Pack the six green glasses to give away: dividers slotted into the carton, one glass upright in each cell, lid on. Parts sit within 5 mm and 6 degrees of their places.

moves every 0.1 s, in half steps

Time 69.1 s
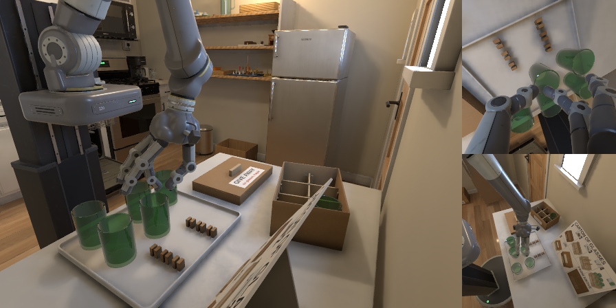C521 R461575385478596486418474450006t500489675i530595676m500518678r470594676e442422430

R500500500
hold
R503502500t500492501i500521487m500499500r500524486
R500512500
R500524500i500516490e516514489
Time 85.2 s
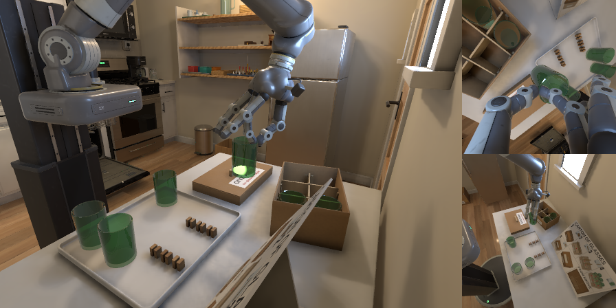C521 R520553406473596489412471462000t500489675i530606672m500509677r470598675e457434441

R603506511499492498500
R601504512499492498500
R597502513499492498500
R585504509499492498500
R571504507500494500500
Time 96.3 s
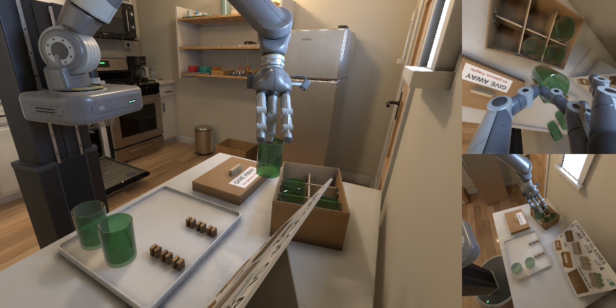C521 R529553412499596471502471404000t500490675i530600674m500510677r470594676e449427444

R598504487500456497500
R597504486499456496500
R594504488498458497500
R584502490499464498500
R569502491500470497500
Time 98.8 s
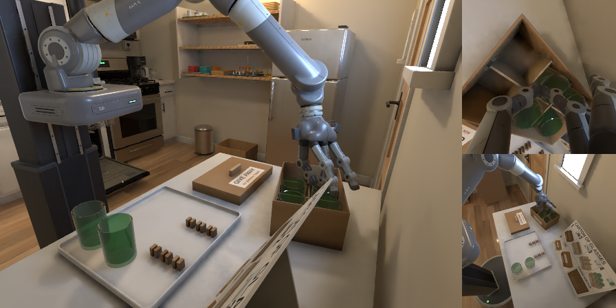C521 R560584408512596473540471413000t500490675i530600674m500510677r470594676e474458436

R499502498
hold
hold
hold
Rt500501500m500495496
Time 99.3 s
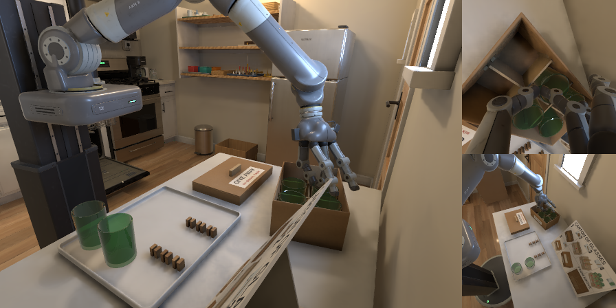C521 R560584408512596473540471413000t500490675i530600674m500510678r470594676e474458436

Rt500501500m500505499
Rt500501500m500505499
Rm500505499
R500500500m500506499
Rt500499500m500506500
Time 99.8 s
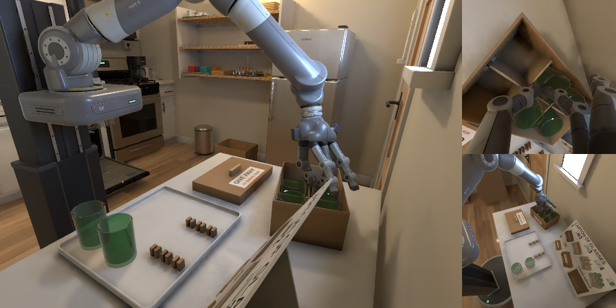C521 R560584408512596473540471413005t500491675i530600674m500520676r470594676e474458436

Rm500502501
Rm500498501
hold
hold
hold
R500482500
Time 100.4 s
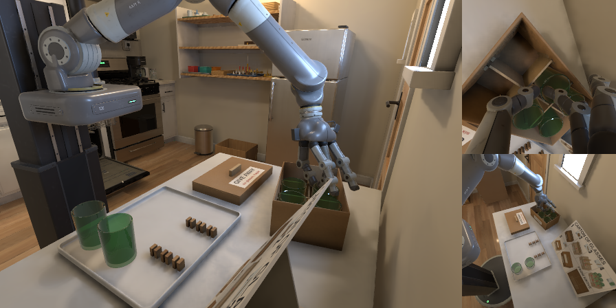C521 R560584408512596473540471413004t500490675i530600674m500518677r470594676e474458436

R500460500
R496442498
R488434496500498500500
R466442487501490502500m500500501
R442454477501484502500
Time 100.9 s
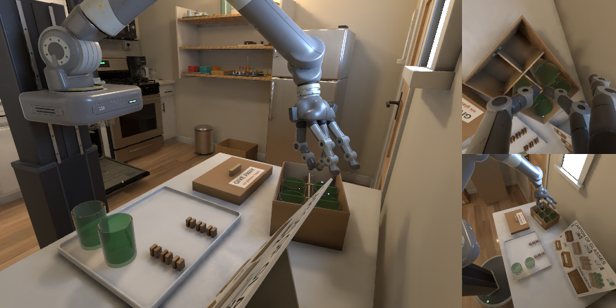C521 R555569406514596474544471415005t500490675i530600674m500518678r470594676e467447435

R420474466500478500500m500501500
R408490462500472500500
R402500461501470502500
R401502460501470502500
R400504458501472502500
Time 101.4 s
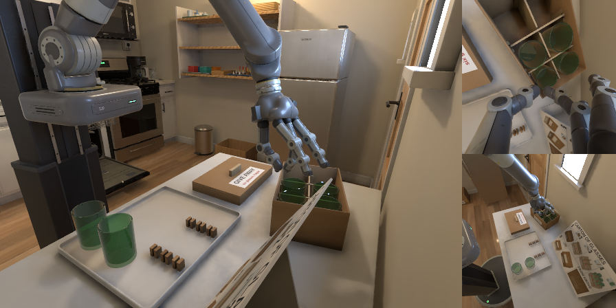C521 R529567396521596479566470431005t500490675i530600674m500519678r470594676e451429427

R398502459501472502500
R399502461501470502500
R401504460501470502500
R402504458501472502500
R406502461501472502500
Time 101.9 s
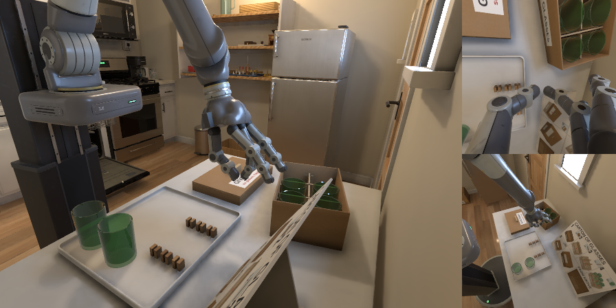C521 R502567385525596486583471452005t500490675i530600674m500519678r470594676e433420414

R411502464501474502500e440484456
R417504465501476502500e445488463
R424504468501478502500e444492461
R427502468501478502500e444494461
R428502470500478503500
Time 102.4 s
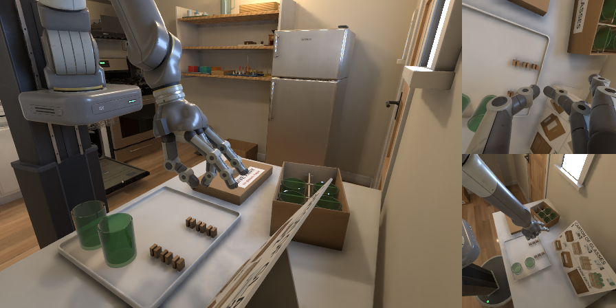C521 R479568376527596492592472472005t500490675i530600674m500519678r470594676e417417403

R429502472500478503500
R429504472501478502500e437502466
R428504467501478502500e438502470
R424502468501478502500e436502474
R420502466500476500500e435502477
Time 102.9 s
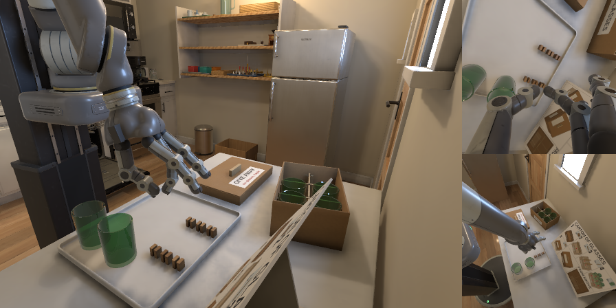C521 R459569367527596498596473492005t500490675i530600674m500519678r470594676e399417395

R414504465500474500500e436504482
R410504463501472502500e435506484
R411508464501474502500e437510483
R424512468500478500500
R444518476498482501500
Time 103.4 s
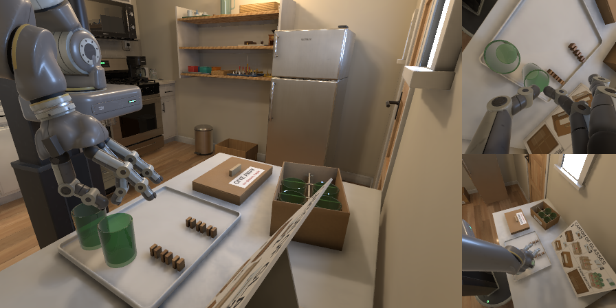C521 R435572358527596505595472517005t500490675i530600674m500519678r470594676e379420388

R465524485500488503500
R483522493
R493512497
hold
hold
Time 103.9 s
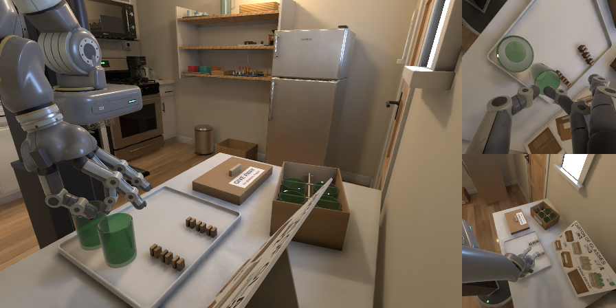C521 R433575357526596505595473518005t500490675i530600674m500519678r470594676e378422385

hold
R502512499t500490501i500518488m500499500r500524486
R502524499
R501530502r500519488
R500530500i500512490r500510492
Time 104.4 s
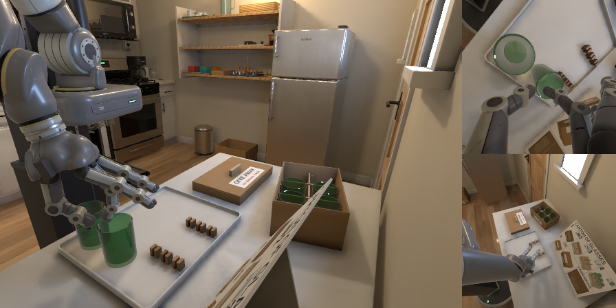C521 R433580357526596505595473518013t500481676i530617663m500518678r470617663e379425381

R500524500t500499500r500507495
R500518500i500506495
R500510500r500504497
R500502500
Rr500501499
hold
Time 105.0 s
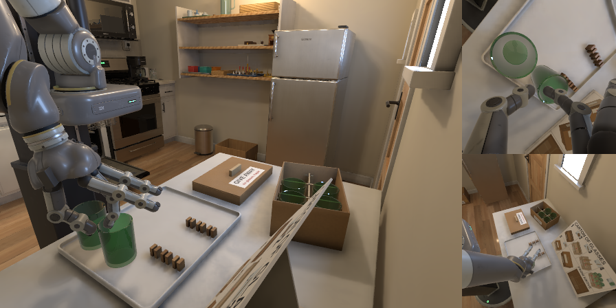C521 R433583357526596505595473518014t500480676i530625657m500518678r470625657e380427378

Rt500505500m500497501
Rm500496501
Rt500505500m500495500
Rt500505500m500494500
Rt500501500m500494500
Rm500494500
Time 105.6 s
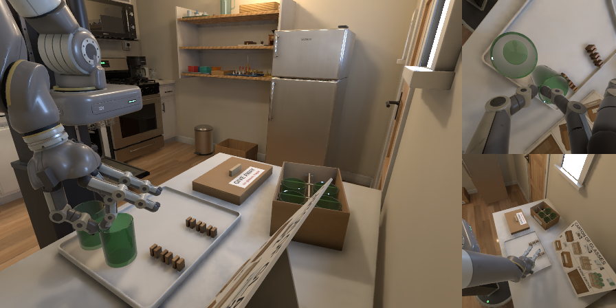C521 R433583357526596505595473518002t500486676i530625657m500511679r470625657e380427378

Rt500504498m500494497r500499501
Rt500513494i500496503m500484491r500494505
Rt500520491i500493506m500474485r500493506
Rt500521490i500493506m500472484r500492506
Ri500492506r500492506
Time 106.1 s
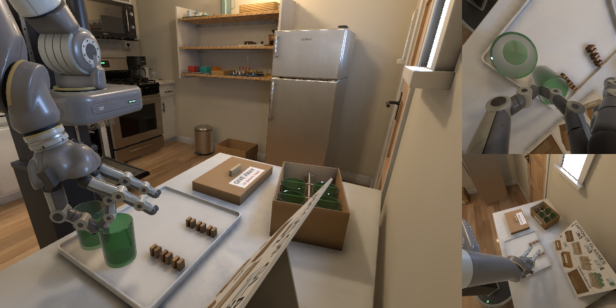C521 R433583357526596505595473518000t500488675i530619662m500508677r470618663e381427378

R500496500i500492506r500492506
R500482500i500492506r500492505
R500466500i500492505r500492505
R501446502i500492505r500492505
R500430500r500492505
